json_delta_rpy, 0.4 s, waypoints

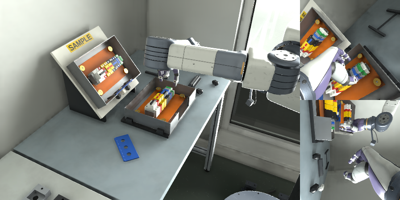R 427 -120 136, 83 -41 -37, 54 72 43, 17, tips 15 24 124, 15 69 126, 7 43 74, -10 41 66, -22 39 59. L 575 79 119, 0 1 -100, -99 -17 0, 39, tips 14 -9 124, 15 -82 126, 6 -44 65, -10 -41 57, -22 -41 52. Base. Camera -140 972 837, 55 -60 -59, -73 -68 0

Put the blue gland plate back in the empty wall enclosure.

{"right": {"position": {"x": 1.0, "y": 1.1, "z": 0.0}, "rotation": {"roll": -0.1, "pitch": 0.0, "yaw": 0.0}, "grip": 0.17, "thumb": {"thumb_x": -0.2, "thumb_y": 0.1, "thumb_z": 0.1}, "index": {"index_x": -0.2, "index_y": 0.1, "index_z": 0.0}, "middle": {"middle_x": 0.0, "middle_y": 0.3, "middle_z": -0.3}, "ring": {"ring_x": -0.1, "ring_y": -0.1, "ring_z": -0.9}, "little": {"little_x": 0.4, "little_y": 0.0, "little_z": -0.2}}, "left": {"position": {"x": -21.9, "y": 97.8, "z": 5.1}, "rotation": {"roll": -0.1, "pitch": 0.1, "yaw": -9.7}, "grip": 0.46, "thumb": {"thumb_x": 0.2, "thumb_y": 3.5, "thumb_z": -0.1}, "index": {"index_x": 0.1, "index_y": -4.7, "index_z": -0.2}, "middle": {"middle_x": 0.0, "middle_y": 0.6, "middle_z": 7.9}, "ring": {"ring_x": 0.4, "ring_y": 1.3, "ring_z": 5.9}, "little": {"little_x": 1.0, "little_y": 1.5, "little_z": 4.5}}, "base": {"forward": 0.0, "left": -0.1, "turn_left": 0.0}}
